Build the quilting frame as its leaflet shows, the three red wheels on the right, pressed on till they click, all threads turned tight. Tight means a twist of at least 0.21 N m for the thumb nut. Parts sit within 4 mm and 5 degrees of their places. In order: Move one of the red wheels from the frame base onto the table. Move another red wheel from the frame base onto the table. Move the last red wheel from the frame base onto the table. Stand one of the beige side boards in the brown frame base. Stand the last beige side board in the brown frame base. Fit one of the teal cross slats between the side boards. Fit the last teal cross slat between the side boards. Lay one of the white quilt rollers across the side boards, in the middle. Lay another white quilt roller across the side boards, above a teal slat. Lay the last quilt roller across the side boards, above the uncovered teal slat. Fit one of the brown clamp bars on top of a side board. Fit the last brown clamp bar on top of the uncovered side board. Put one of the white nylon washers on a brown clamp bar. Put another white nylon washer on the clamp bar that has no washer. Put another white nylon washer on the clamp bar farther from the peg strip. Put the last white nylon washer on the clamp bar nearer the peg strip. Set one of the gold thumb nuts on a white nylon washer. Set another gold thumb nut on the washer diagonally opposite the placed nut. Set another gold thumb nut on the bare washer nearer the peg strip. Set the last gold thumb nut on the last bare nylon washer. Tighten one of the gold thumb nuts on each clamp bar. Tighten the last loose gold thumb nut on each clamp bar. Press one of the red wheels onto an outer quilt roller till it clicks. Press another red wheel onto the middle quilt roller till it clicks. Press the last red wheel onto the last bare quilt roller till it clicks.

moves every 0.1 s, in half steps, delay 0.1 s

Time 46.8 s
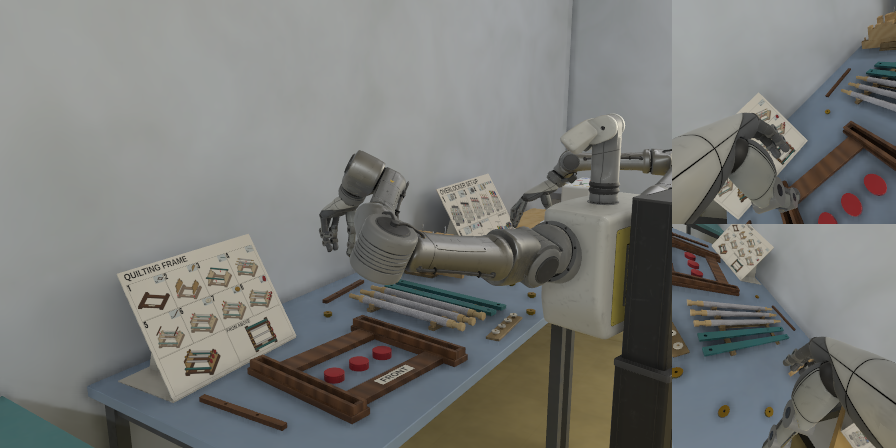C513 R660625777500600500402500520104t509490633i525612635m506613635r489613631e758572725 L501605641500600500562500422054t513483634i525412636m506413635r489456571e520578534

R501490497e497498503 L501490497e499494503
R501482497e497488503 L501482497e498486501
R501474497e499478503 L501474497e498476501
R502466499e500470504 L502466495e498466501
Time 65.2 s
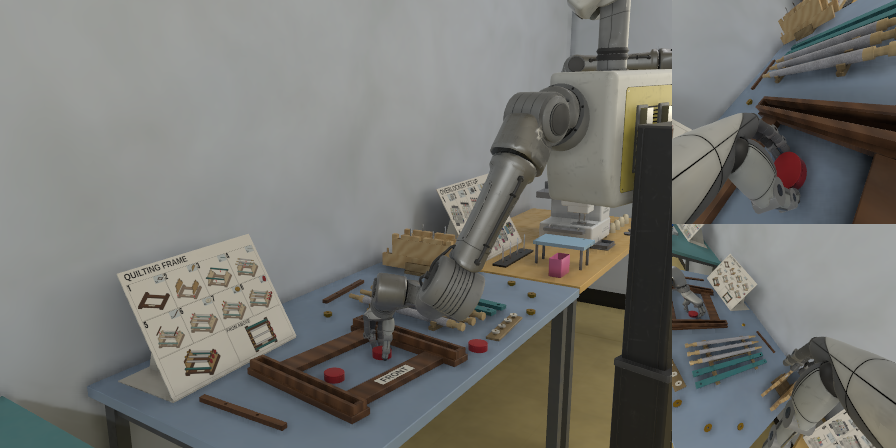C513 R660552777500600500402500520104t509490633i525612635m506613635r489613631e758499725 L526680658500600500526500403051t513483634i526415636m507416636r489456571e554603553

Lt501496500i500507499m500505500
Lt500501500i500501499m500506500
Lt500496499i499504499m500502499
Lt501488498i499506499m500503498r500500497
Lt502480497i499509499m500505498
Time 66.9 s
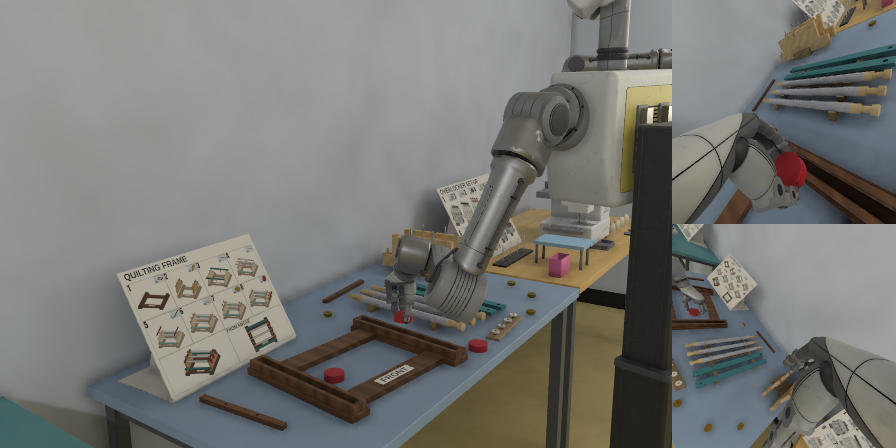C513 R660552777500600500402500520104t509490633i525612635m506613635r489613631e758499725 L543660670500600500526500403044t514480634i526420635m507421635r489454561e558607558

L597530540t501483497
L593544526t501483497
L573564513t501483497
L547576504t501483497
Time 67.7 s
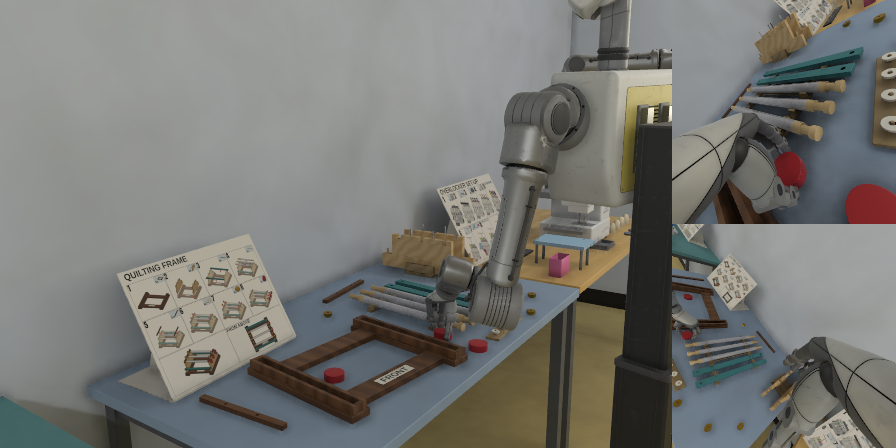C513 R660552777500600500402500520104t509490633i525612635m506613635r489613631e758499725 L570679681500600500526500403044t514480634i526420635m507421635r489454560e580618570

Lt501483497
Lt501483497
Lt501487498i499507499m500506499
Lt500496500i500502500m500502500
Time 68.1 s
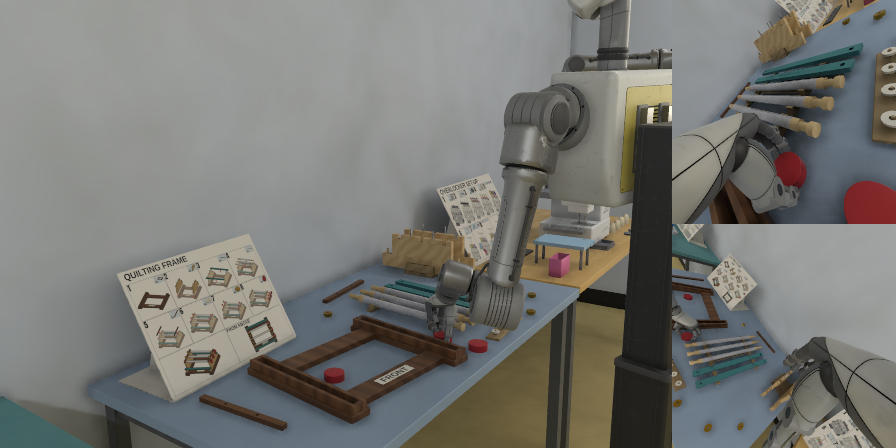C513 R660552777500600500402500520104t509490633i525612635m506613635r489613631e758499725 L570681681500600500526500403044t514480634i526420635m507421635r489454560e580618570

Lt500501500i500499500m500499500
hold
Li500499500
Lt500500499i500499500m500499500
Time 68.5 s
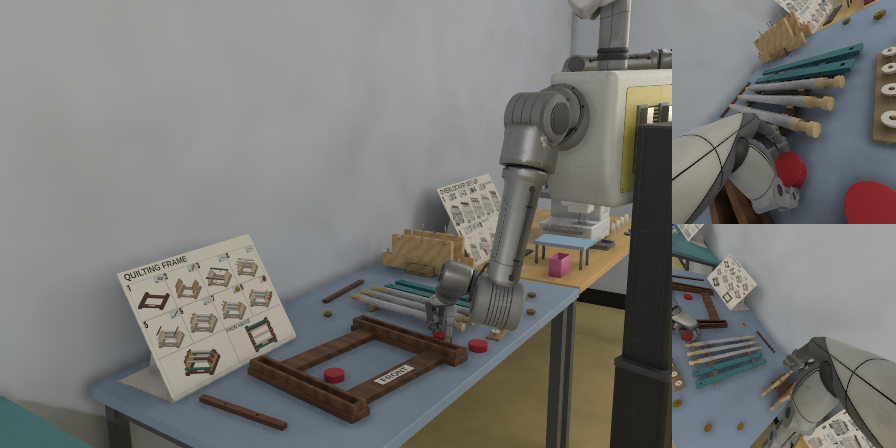C513 R660552777500600500402500520104t509490633i525612635m506613635r489613631e758499725 L570681681500600500526500403047t513482634i527419636m507419635r489454560e580618570

Lt500502500i500497500m500497500
Lt499507500i499493500m500491500r500501503
Li499493500r500502506
Lt499504500r500502508
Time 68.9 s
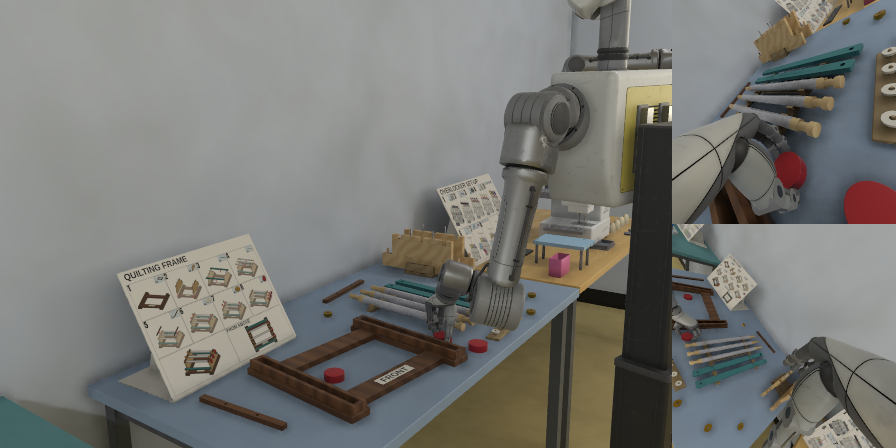C513 R660552777500600500402500520104t509490633i525612635m506613635r489613631e758499725 L570681681500600500526500403054t513485634i526415636m507415635r489454561e580618570

L499490498t500501500r500501506
L499472498t500499500r500501505
L492452492
L479434481e463488483
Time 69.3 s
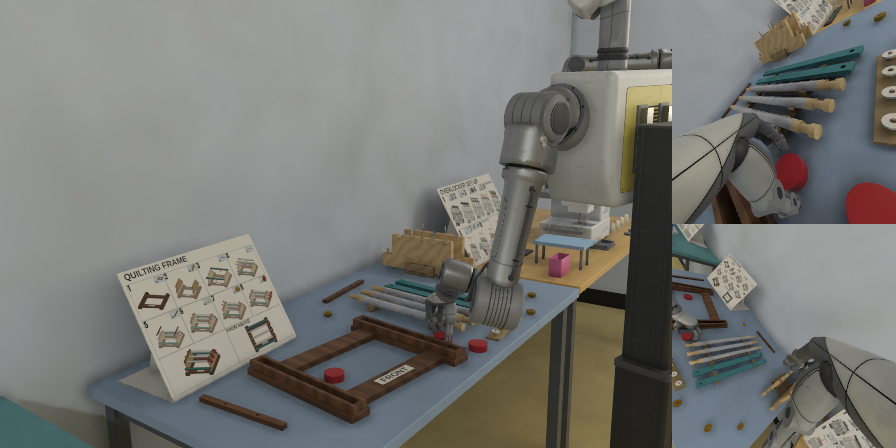C513 R660552777500600500402500520104t509490633i525612635m506613635r489613631e758499725 L570678681500600500526500403062t512489634i526410636m507410635r489456569e579618569

L458430467
L434442451
L419460441
L410472435
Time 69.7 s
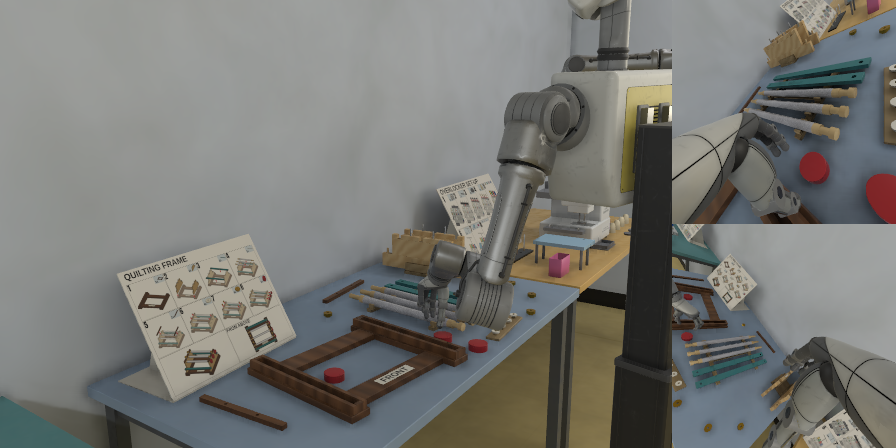C513 R660552777500600500402500520104t509490633i525612635m506613635r489613631e758499725 L562665675500600500526500403062t512488634i526410636m507410635r489457571e570614562

L408480434
L407486433
L410492434
L410494434
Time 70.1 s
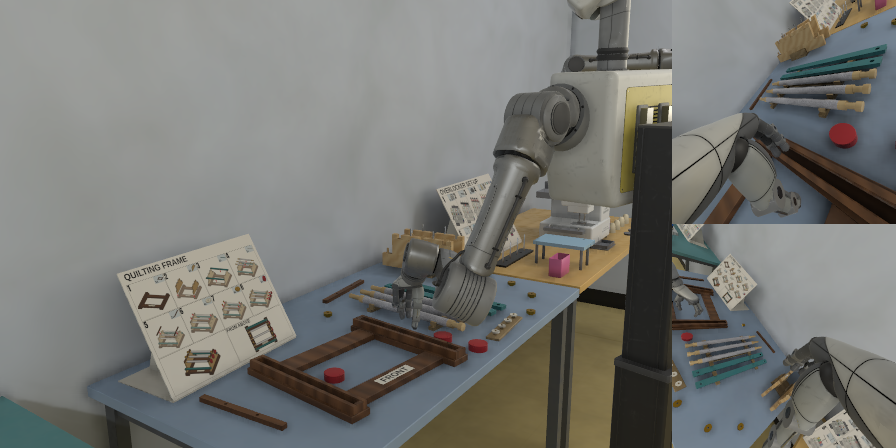C513 R660552777500600500402500520104t509490633i525612635m506613635r489613631e758499725 L543661662500600500526500403062t512488634i526410636m507410635r489457571e558605550

L409496432
L407500433
L407504433
L408504434
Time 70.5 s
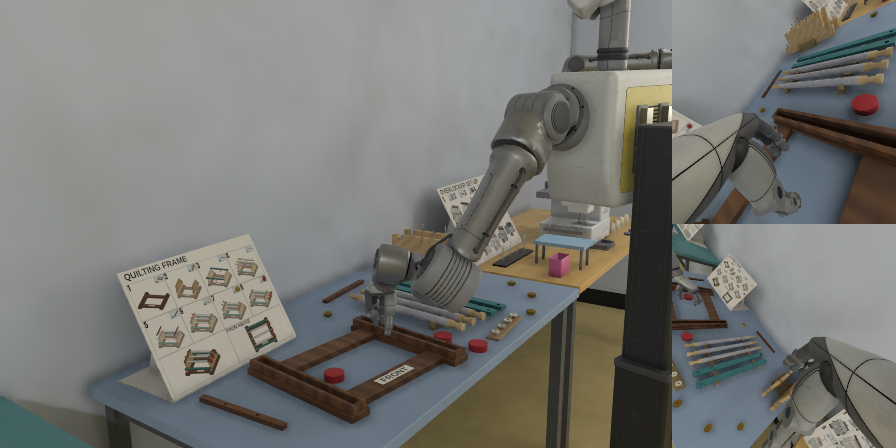C513 R660552777500600500402500520104t509490633i525612635m506613635r489613631e758499725 L524660648500600500526500403062t512488634i526410636m507410635r489457571e548593539

L410508434
L410512434
L416522438
L430534447
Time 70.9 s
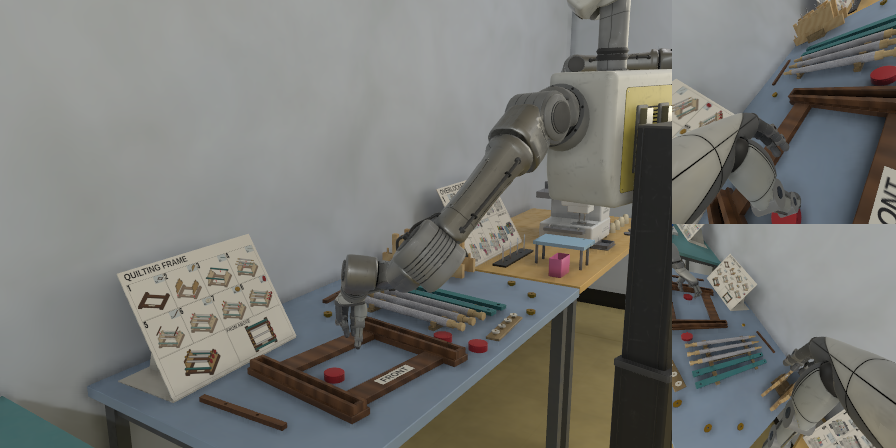C513 R660552777500600500402500520104t509490633i525612635m506613635r489613631e758499725 L505662634500600500526500403062t512488634i526410636m507410635r489457571e539580533

L449542461
L474544478
L493534494
hold
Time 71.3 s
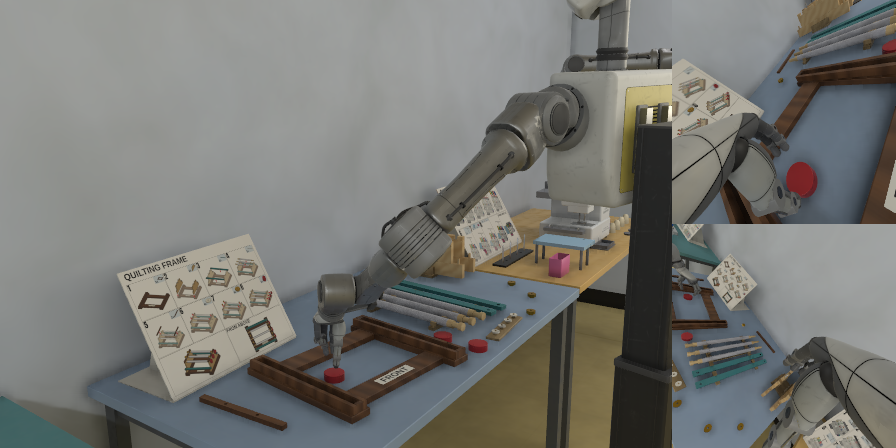C513 R660552777500600500402500520104t509490633i525612635m506613635r489613631e758499725 L494669626500600500526500403062t512488634i526410636m507410635r489457571e534575535

hold
L503500497
L501500497
L501506497
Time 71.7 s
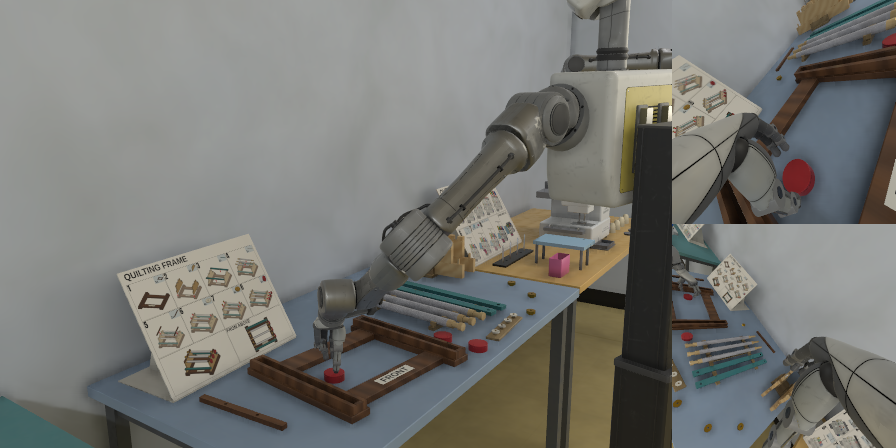C513 R660552777500600500402500520104t509490633i525612635m506613635r489613631e758499725 L493673626500600500526500403062t512488634i526410636m507410635r489457571e535577536

L502520499
L502532499
L503534501
L500526500
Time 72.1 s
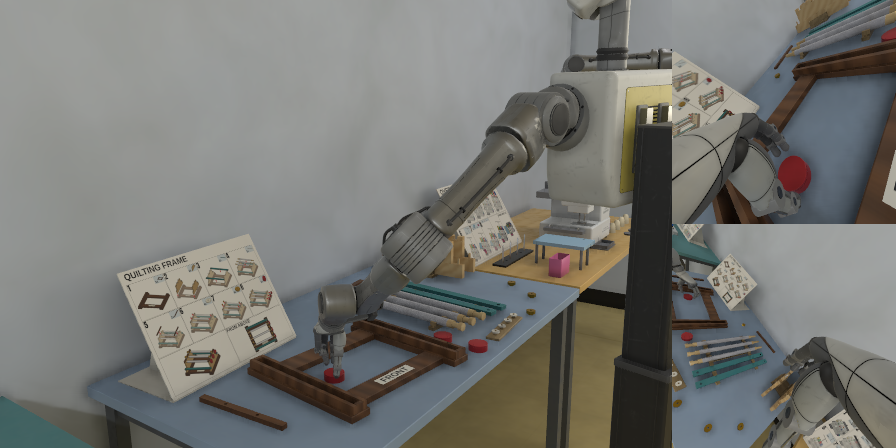C513 R660552777500600500402500520104t509490633i525612635m506613635r489613631e758499725 L494676626500600500526500403062t512488634i526410636m507410635r489457571e535579538

L501514497
hold
hold
Lt500498500i500501500m500501500
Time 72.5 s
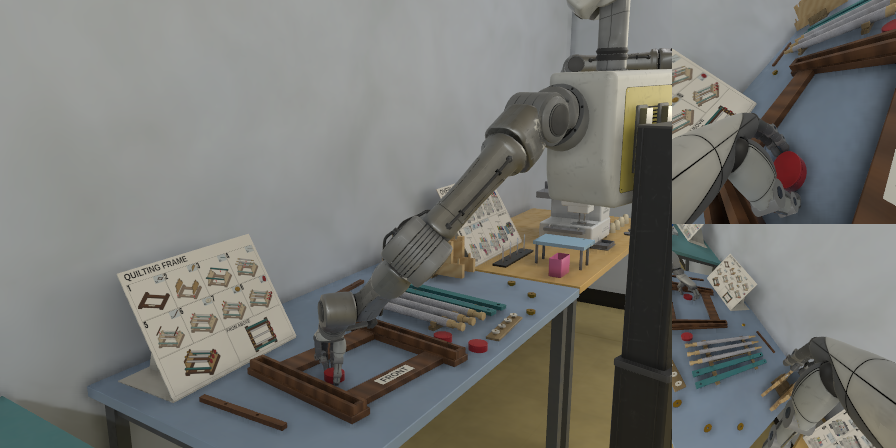C513 R660552777500600500402500520104t509490633i525612635m506613635r489613631e758499725 L494681626500600500526500403062t512488634i526410636m507410635r489457571e535581539

Lt501495500i500505500m500505500
Lt501495500
Lt501496500i500505500m500505500
Lt501496500i500505500m500505500
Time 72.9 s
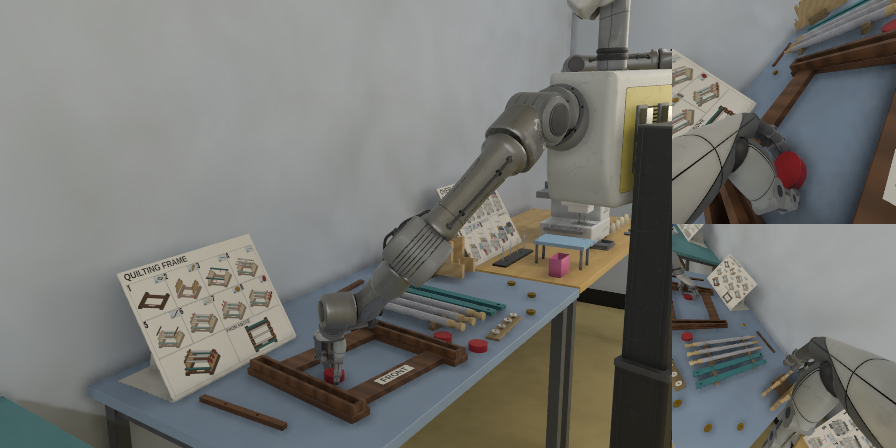C513 R660552777500600500402500520104t509490633i525612635m506613635r489613631e758499725 L494681626500600500526500403053t513483634i526415636m507415635r489457571e536581539

Li500505500m500505500
Lt501496500i500502500m500505500
Lt500501500i500500499m500505500
Lt500498500i500503500m500501500
Lt501491499i499506499m500503498r500499498
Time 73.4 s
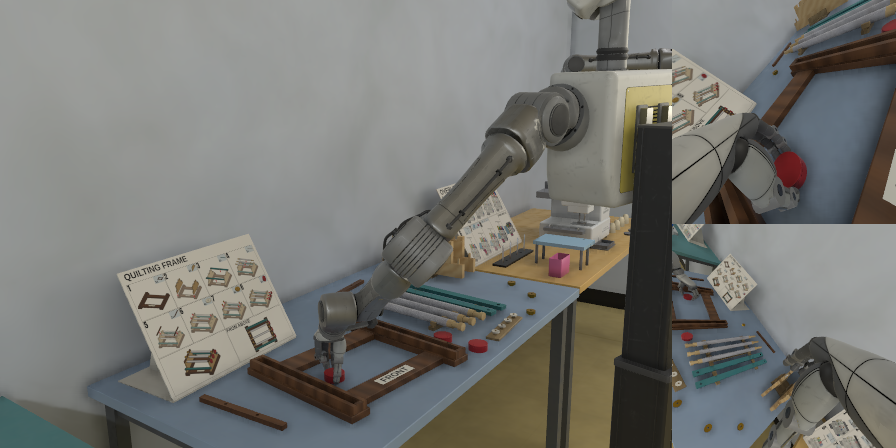C513 R660552777500600500402500520104t509490633i525612635m506613635r489613631e758499725 L494681626500600500526500403047t513482634i526418635m507420636r489457571e536581539

Lt501483498i499508499m500506498r500500497
Lt501481497i499508499m500507498r500500497
Lt501482497i499509499m500508498r500500497
L502484499t501483497i499510498m500509498r500500497
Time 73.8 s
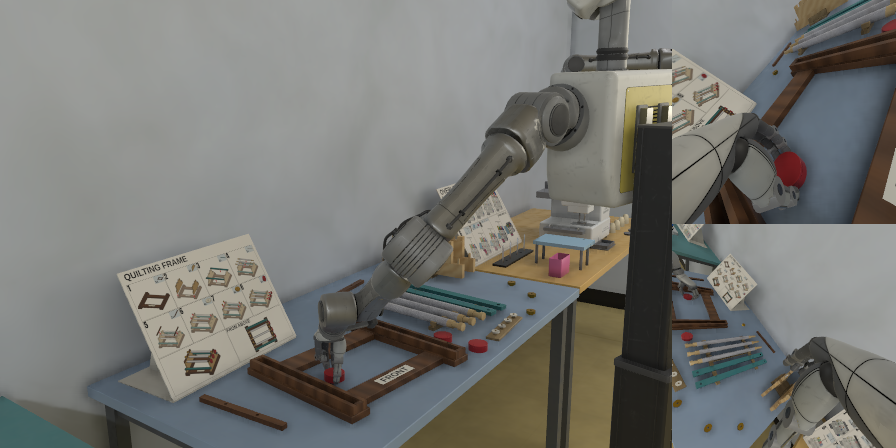C513 R660552777500600500402500520104t509490633i525612635m506613635r489613631e758499725 L494681626500600500526500403045t513481634i526419635m507421635r489457569e536581539

L502466499t501483497r500500497
L506448493t501483497r500499497
L514440488t501483497r500499497
L535444470t501483497r500499497
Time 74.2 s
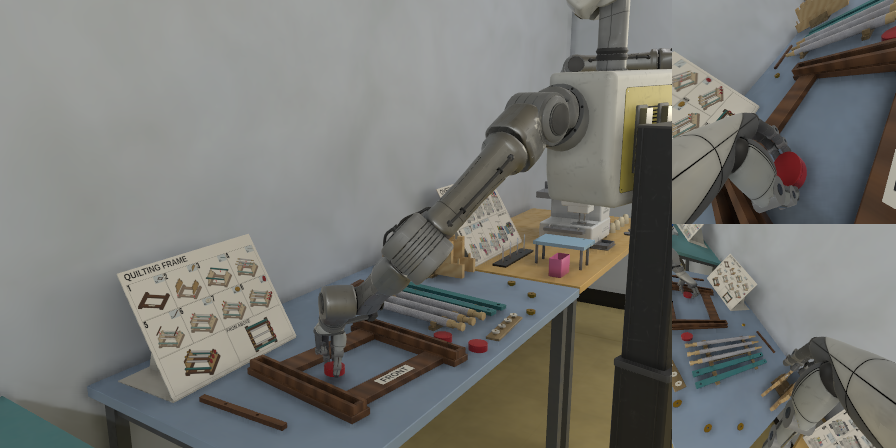C513 R660552777500600500402500520104t509490633i525612635m506613635r489613631e758499725 L494676626500600500526500403044t514480634i526420635m507421635r489456565e535578536

L558456452t501483497
L576470438t501482497r500499498
L581482434t501482497
L583494433t501482497r500498499
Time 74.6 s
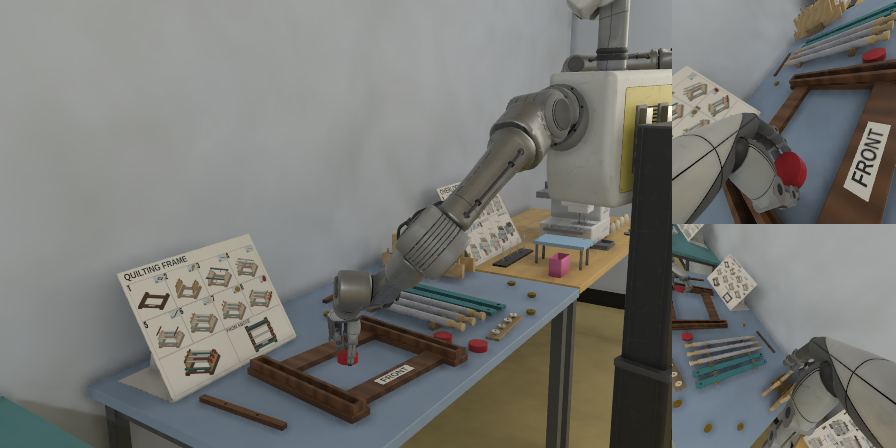C513 R660552777500600500402500520104t509490633i525612635m506613635r489613631e758499725 L504665617500600500526500403044t514480634i526420635m507421635r489455561e542572523

L583500433t501482497
L583504433t501482497
L583510433t501482497
L581520434t501482497
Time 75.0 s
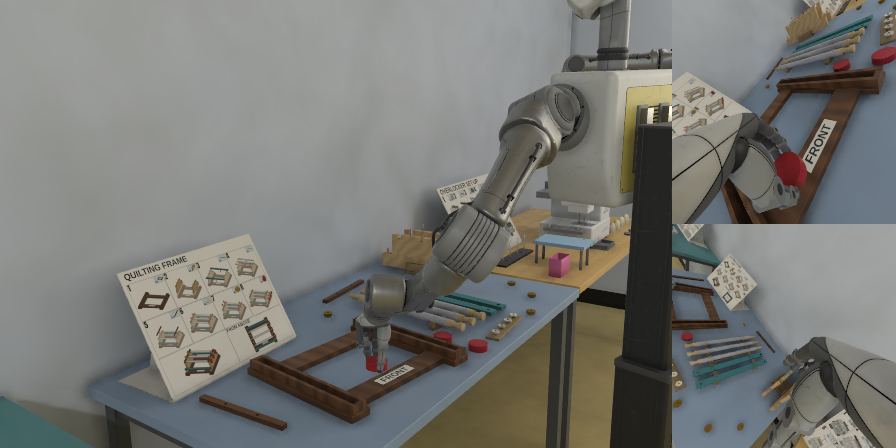C513 R660552777500600500402500520104t509490633i525612635m506613635r489613631e758499725 L521664604500600500526500403044t514480634i526420635m507421635r489453560e556570510

L576532438t501482497
L557548455t501482497
L534560473t501482497
L512558488t501482497m499508498
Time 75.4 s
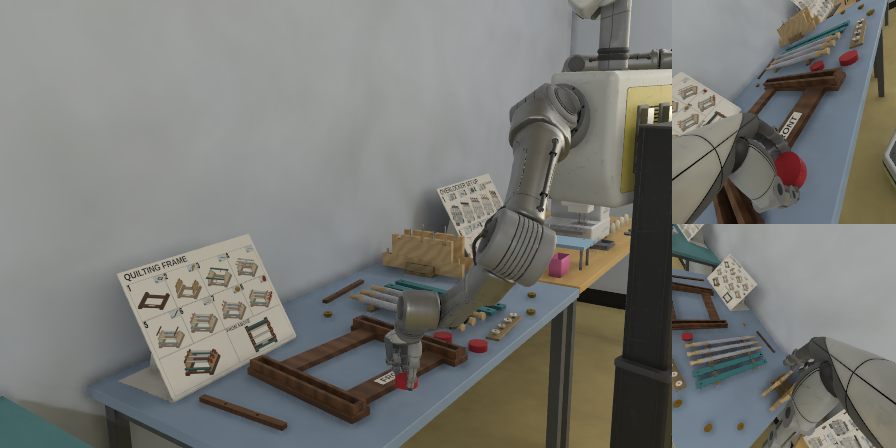C513 R660552777500600500402500520104t509490633i525612635m506613635r489613631e758500725 L535669593500600500526500403044t514480634i526420635m507421635r489453560e571571502

L505546496t501482497
L499524498t501482497m500508498
L501508497t501482497
Lt501482497
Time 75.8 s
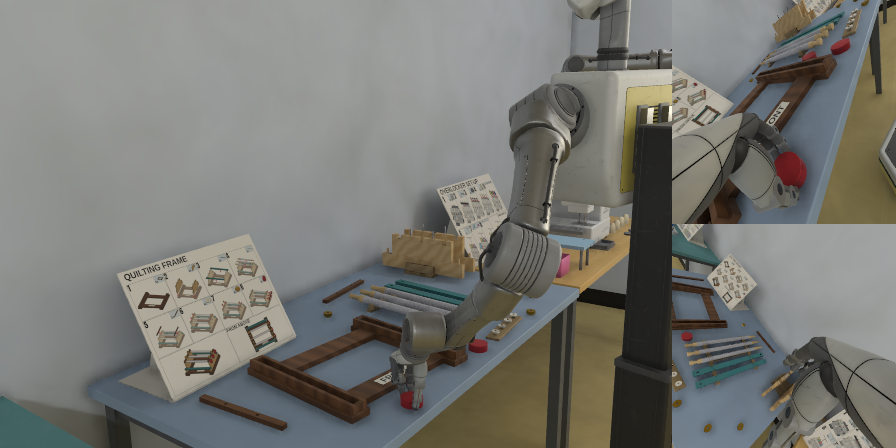C513 R660552777500600500402500520104t509490633i525612635m506613635r489613631e758500725 L538681591500600500526500403044t514480634i526420635m506421635r489453560e574576505

Lt501482497
Lt501486498i499508499m500506499
Lt500495500i500503500m500502500
Lt500501500i500499500m500500499
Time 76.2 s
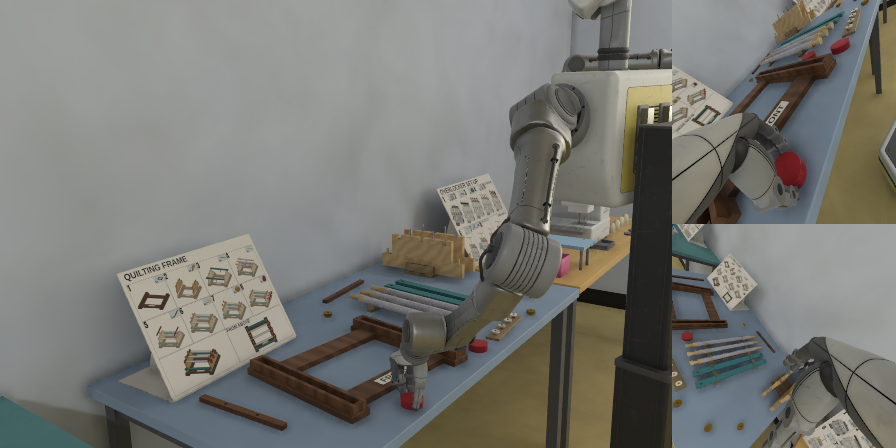C513 R660552777500600500402500520104t509490633i525612635m506613635r489613631e758500725 L538680590500600500526500403044t514480634i526420635m507421635r489453560e574576505

Lm500499500
Li500499500
L501500497t500500499i500499500m500499500
Lt500502500i500497500m500497500
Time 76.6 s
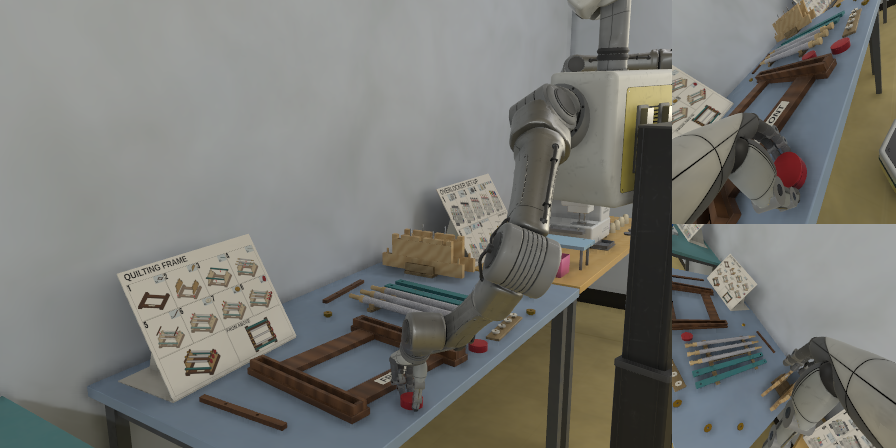C513 R660552777500600500402500520104t509490633i525612635m506613635r489613631e758500725 L538680591500600500526500403048t513482634i526418635m507419636r489453560e574576505

Lt499506500i500494500m500492500r500501503
Lt499505500i499495500m500493500r500501505
Lt500502500m500496500r500501506
L502494499t500499500r500501506
